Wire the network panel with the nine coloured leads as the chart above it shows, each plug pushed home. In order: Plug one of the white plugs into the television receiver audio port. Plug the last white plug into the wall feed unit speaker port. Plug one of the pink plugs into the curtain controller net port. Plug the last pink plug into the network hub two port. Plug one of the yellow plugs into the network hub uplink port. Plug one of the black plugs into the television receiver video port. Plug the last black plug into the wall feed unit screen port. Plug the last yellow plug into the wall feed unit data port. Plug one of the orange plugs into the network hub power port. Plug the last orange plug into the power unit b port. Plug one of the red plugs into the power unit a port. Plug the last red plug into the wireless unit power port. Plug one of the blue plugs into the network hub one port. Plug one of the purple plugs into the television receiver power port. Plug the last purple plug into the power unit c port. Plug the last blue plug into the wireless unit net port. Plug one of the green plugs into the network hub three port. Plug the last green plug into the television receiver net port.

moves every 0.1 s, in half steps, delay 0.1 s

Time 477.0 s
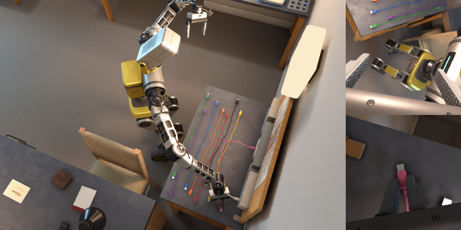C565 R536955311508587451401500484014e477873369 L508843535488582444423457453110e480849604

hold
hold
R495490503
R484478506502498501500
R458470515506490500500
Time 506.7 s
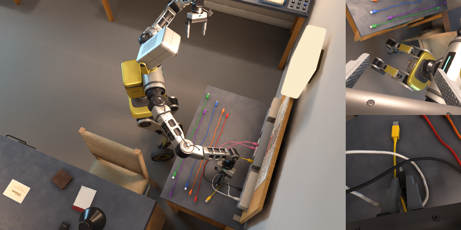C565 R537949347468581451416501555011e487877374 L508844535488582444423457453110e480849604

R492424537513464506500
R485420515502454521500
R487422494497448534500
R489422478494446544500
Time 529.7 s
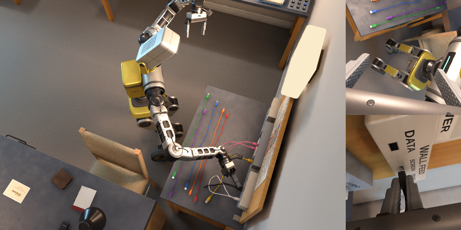C565 R559903327540498409501400502011e474871368 L507843535489582444423457453110e480849604

R511502497
R511502499
R511502499500496500500
hold
R508500500
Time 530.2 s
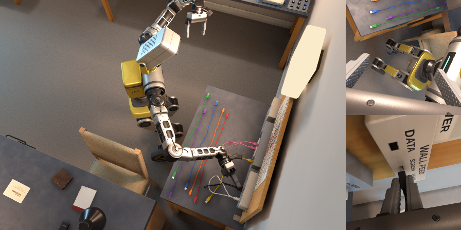C565 R559903327541498409501400503011e474871367 L507843535488582444423457453110e480849604

R508502500
R510502503
R510498503
R508498500
hold
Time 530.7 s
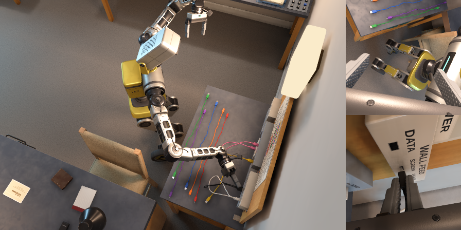C565 R559903327541498409501400503011e474871367 L507843535488582444423457453110e480849604

hold
hold
R509500498
R508502500
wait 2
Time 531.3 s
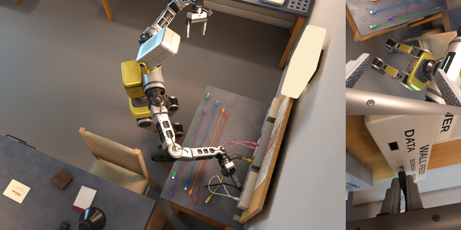C565 R559903327541498409501400503011e474871367 L507843535488582444423457453110e480849604

R508504502
R510504503
R509502505
R511502505
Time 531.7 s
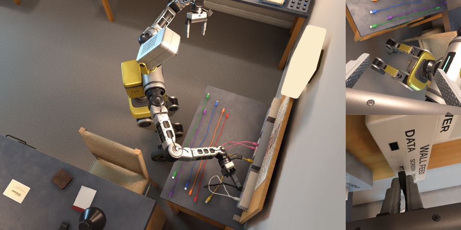C565 R559903327541497409500400503011e474871367 L507843535488582444423457453110e480849604

R506504502
R506504500
R507504498499498502500
R507502498
R509502498498498501500
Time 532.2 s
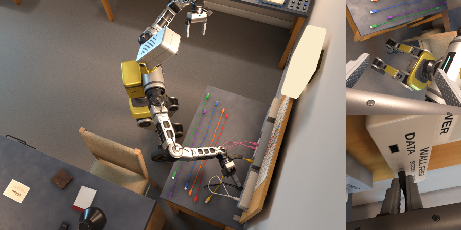C565 R560903327541497409501400504011e474872368 L507843535488582444423457453110e480849604

R509502498498496501500
R511502499500494500500
R511500499500492500500
R509502498
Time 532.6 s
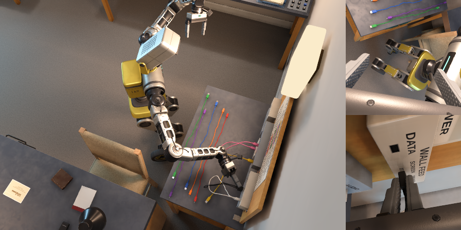C565 R560903327543496410501400505011e474872368 L507843535488582444423457453110e480849604

R510502501
R510502503
R509500505
hold
R510498503
hold
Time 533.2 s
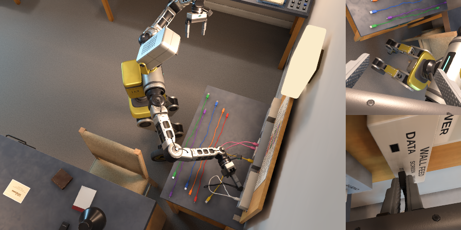C565 R560903327543496410501400505011e473871367 L507843535488582444423457453110e480849604

R510500503
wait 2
R510502503
R509504505
R511504505
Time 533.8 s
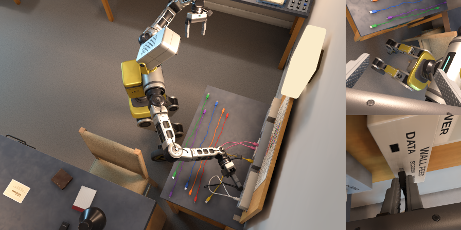C565 R560903327543496410500400505011e474872367 L507843535488582444423457453110e480849604

R510504507
R512504508
R512504510
hold
R513502512
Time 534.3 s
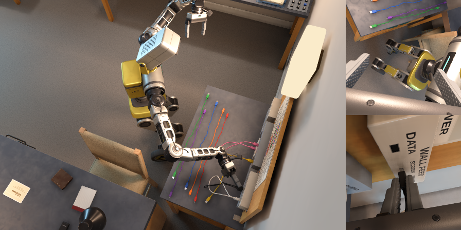C565 R560903327542495410500400505011e474872367 L507843535488582444423457453110e480849604

hold
R515500513
R515498513
R513496512
hold
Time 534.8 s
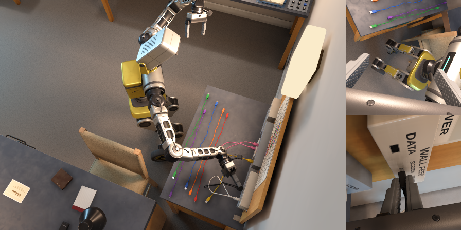C565 R560903327542496409501400505011e474872368 L507843535488582444423457453110e480849604

R514496510
R514494510
R514494508
R513494506
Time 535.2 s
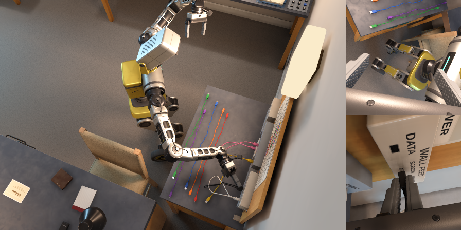C565 R560903327542497409502400504011e474872367 L507843535488582444423457453110e480849604

R511496505
hold
R512496503
R510498503
R510500503
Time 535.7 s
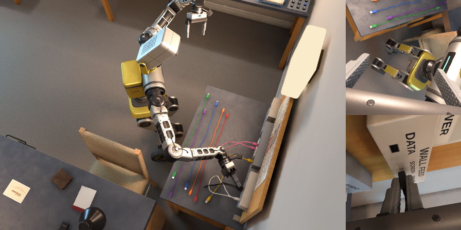C565 R560903327543497410501400504011e473871367 L507843535488582444423457453110e480849604

R510502501
R510504501
R508504502
R510506503
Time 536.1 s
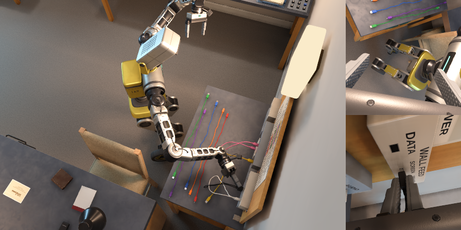C565 R560903327543496410500400505011e474872367 L507843535488582444423457453110e480849604

R510508503
R509510505
hold
R510510507
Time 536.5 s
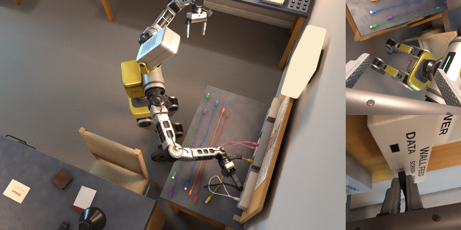C565 R560903327543495410500400506011e474872367 L507843535488582444423457453110e480849604

R512512510
R512510510
R514510510
R514508510
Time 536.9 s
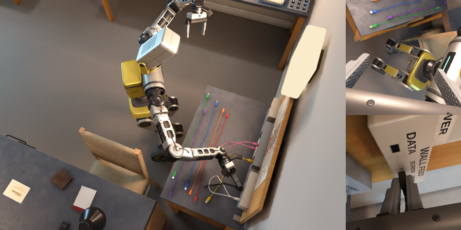C565 R560903327542494410499400506011e474872368 L507843535488582444423457453110e480849604

R512506508501494504500
R510504507499494504500
R511502505499494504500
R512500503499494504500
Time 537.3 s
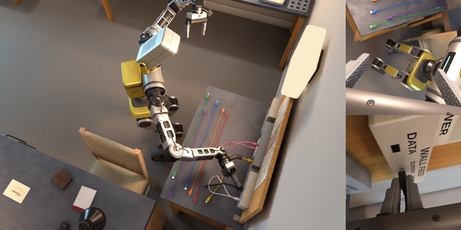C565 R560903327542494410501400507011e474872368 L507843535488582444423457453110e480849604

R510500501
R508498500
R508498500500494500500
hold
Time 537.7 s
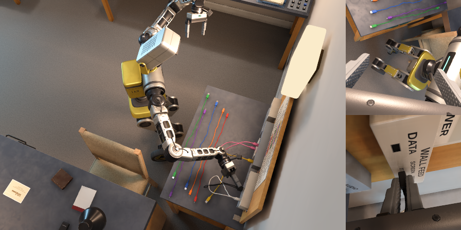C565 R560903327544495410502400507011e473872367 L507843535488582444423457453110e480849604

R510498503
R510496503
R510494503
R510492503
R510490503
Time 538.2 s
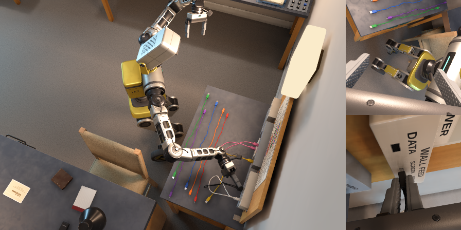C565 R560903327544495410502400506011e473872367 L507843535488582444423457453110e480849604

R508490502
R508488500
R508486500
R506484500
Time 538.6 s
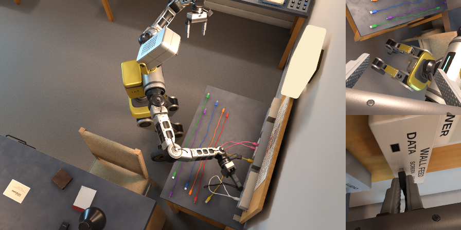C565 R560903327544496410503400506011e473871367 L507843535488582444423457453110e480849604

R507482498497498495500
R505484495
R499498502498500499500
hold
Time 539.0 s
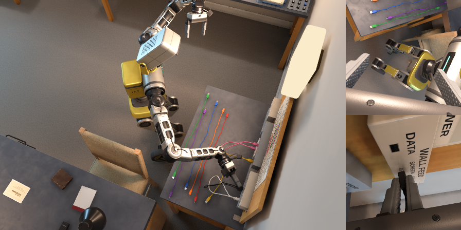C565 R560903327544498410504400504011e472871367 L508843535488582444423457453110e480849604

hold
hold
hold
R500500500505500495500
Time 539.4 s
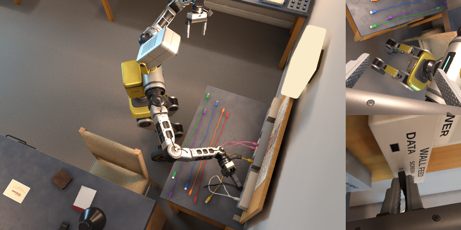C565 R560903328544497410504400505011e473871367 L508843535488582444423457453110e480849604

R502500499510502493500
R505500497508502494500
R507500496
R512500495
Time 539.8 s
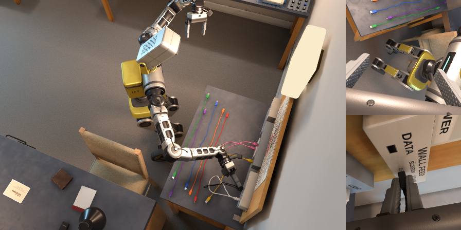C565 R560903327543500410500400500011e473871367 L507843535488582444423457453110e480849604

R514500494
hold
hold
R512500493
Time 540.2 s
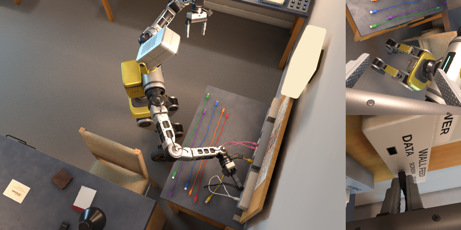C565 R560903327542500409500400500011e474871367 L507843535488582444423457453110e480849604

R517500492
R517500492
R514500496
R514500494
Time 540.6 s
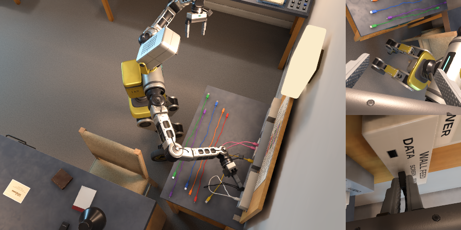C565 R561903327542500409500400500011e474872368 L507843535488582444423457453110e480849604

hold
hold
R505500497
R500500500500498500520
R499500502500498500500
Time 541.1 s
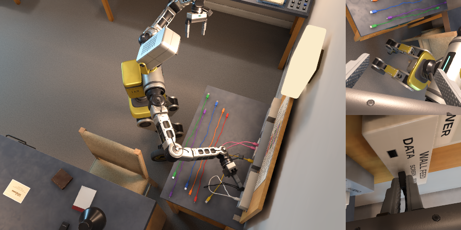C565 R561903327542500409500400500011e474872368 L507843535488582444423457453110e480849604

hold
R498500499
R498500501
R492500514
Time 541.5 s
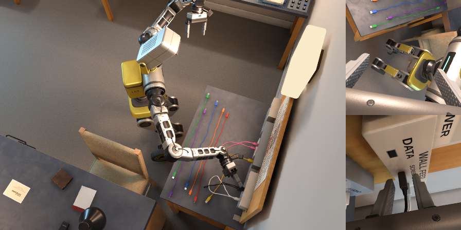C565 R561903327543500410500400500031e474871367 L508843535488582444423457453110e480849604

R484500529
R471496544507504496500
R459490551517508492500
R448482544530514483500
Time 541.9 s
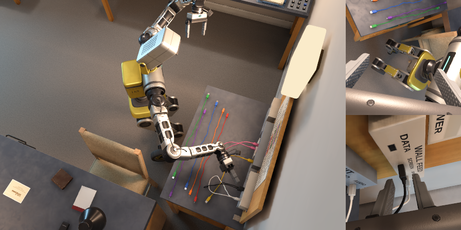C565 R555902336541504409497400494031e470870366 L508844535488582444423457453110e480849604

R439476531541520474500
R435472523547524467500
R436472519546526461500
R435476515541532458500
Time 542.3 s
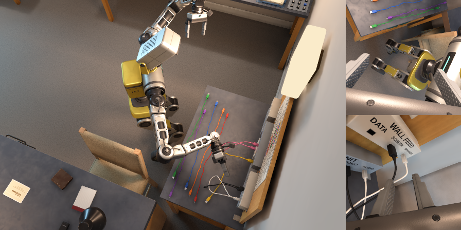C565 R542896342529526408470411465031e461867364 L507843535488582444423457453110e480849604

R434486506539538457500
R430508491538548461500
R427528477538558467500
R426540467540564470500e484508498
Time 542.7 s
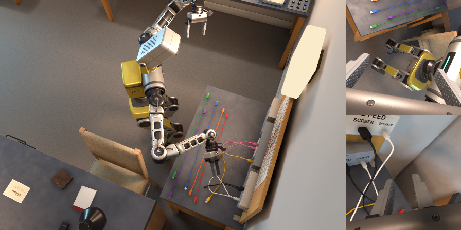C565 R528896342512543411437433459031e456866364 L507843535488582444423457453110e480849604

R425546462540566470500e476510497
R431552466538562469500e471510500 Le502500499
R440556471533560470500
R455572477529562471500
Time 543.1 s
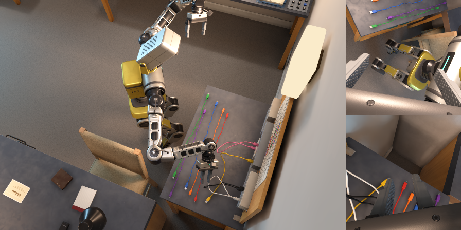C565 R513907334485568428410461482031e450868364 L507843535488582444423457453110e480849603

R465590484527564472500
R474602490523566469500
R479606492519566468500
R483606493517564469500
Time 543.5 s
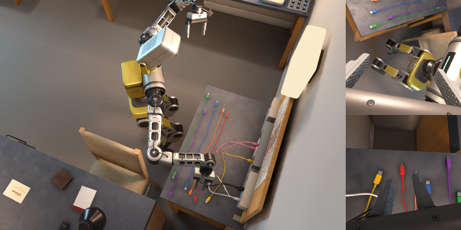C565 R505928331473585454404483524031e449869364 L508843535488582444423457453110e480849603

R490600491513560468500e510510501
R513578485508546473500
R539552480505530483500
R563526474503514490500
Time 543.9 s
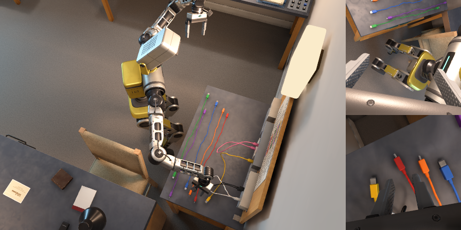C565 R506947328477593472420498559031e453870364 L507843535488582444423457453110e480850603

R577508472499504496500
R562500478
R539500486e554496513
R519500493
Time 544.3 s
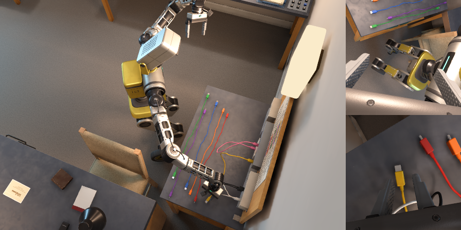C565 R520950322478594473422500563031e473870367 L508843535488582444423457453110e480849603

hold
hold
hold
R497512497497500503500
R493524494492500506500
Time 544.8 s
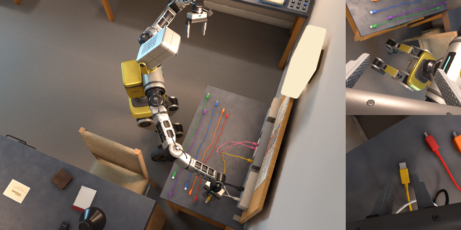C565 R521949322478594473422500563031e474870367 L508844535488582444423457453110e480849604

R495528495492500506500
R497524495
R499514498498500501500
R500504500
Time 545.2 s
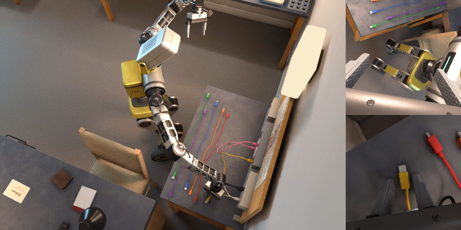C565 R520955321475592469422500563031e478871369 L508843535488582444423457453110e480849604

hold
R500500500
R500500500500500500469
hold
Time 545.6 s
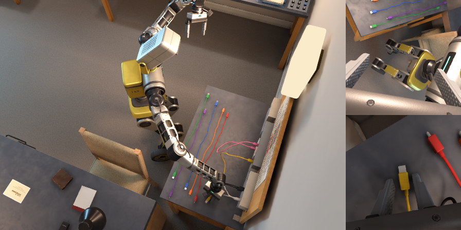C565 R520956321475591468422500563031e478871369 L508843535488582444423457453110e480849604

hold
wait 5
R502500501
hold
hold
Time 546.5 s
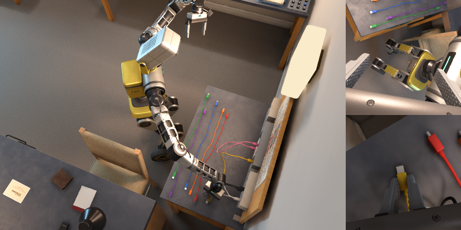C565 R520956321475591468422500563014e479871369 L508843535488582444423457453110e480849604

hold
R498486499502498501500
R495472503502494499500
R483452510506484493500
R467438515513470489500
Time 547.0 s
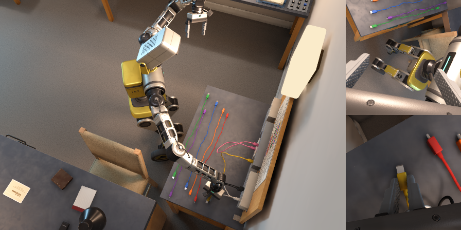C565 R520951322477592469420500560014e470869366 L508844535488582444423457453110e480849604

R447428525524452488500
R438428535529436487500
R450436552528430489500
R473450573526430495500e423512509
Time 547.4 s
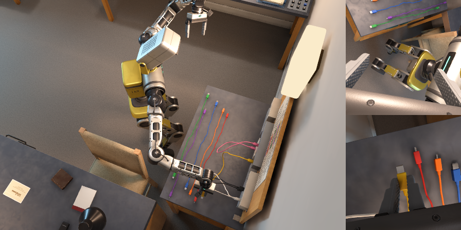C565 R510937327494597477405502530014e447870364 L508843535488582444423457453110e480849604

R500464596521430500500e463510506
R524472607516430501500e491504502
R546468588506430502500e522496496
R565458556496432499500e546492492
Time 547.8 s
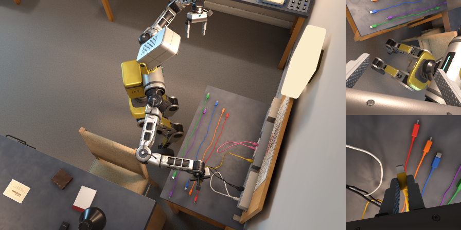C565 R509928346505600492402503478014e436872365 L507843535488582444423457453110e480849603

R586446518487438494500e560490492
R600438491480440488500e568490494
R608432477478442481500
R610432473479444479500
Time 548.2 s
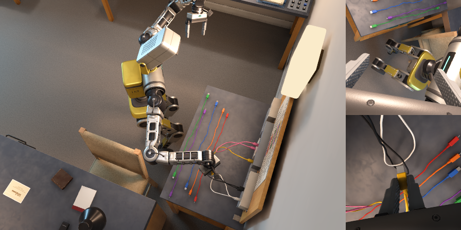C565 R527917351514598488424502435014e448870364 L508844535488582444423457453110e480849603

R608438472481448480500
R605450474485454479500
R592474476492470485500
R574496481496488493500
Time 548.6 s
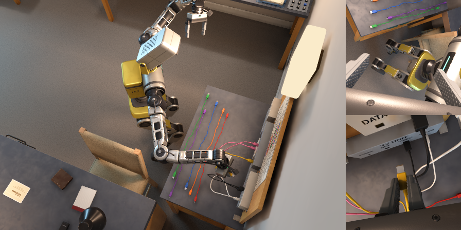C565 R551903345534593484456500410014e462867365 L508843535488582444423457453110e480849603

R549506487
R527506491498500499500
R512504495
hold
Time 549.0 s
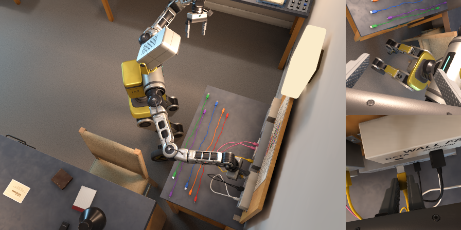C565 R562903342538591484461500408014e473866367 L508844535488582444423457453110e480849603

hold
hold
hold
hold
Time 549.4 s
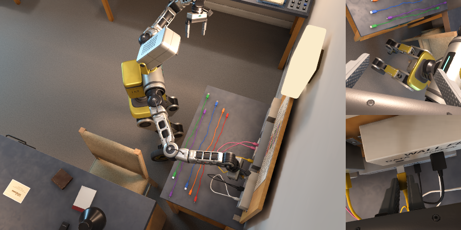C565 R563903342538591484461500408014e473866367 L508843535488582444423457453110e480849603

hold
hold
hold
hold
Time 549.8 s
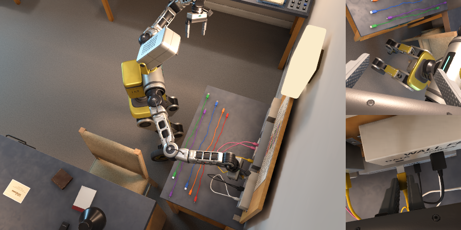C565 R563903342538591484461500408014e473866367 L508843535488582444423457453110e480849603

R502500499
R505502495502500501500
R510502494
R516500494
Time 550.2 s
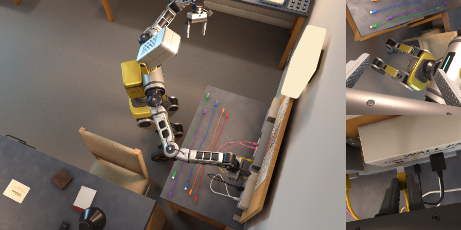C565 R563903341537591484461500408014e474865367 L507843535488582444423457453110e480849603

R521498493
R521500493
R524500490499500498500
R524500490
